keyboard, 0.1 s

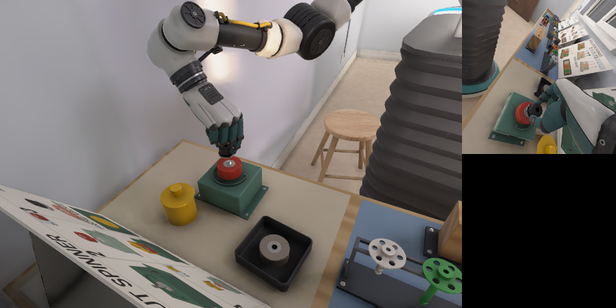R -35 344 471, 0 100 0, 76 0 -65, 15, tips 16 25 124, 15 63 125, 7 45 63, -10 42 56, -22 42 51. Base. Camera 486, -5 61 79, 100 8 0

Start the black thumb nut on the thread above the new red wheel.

> f2 x14
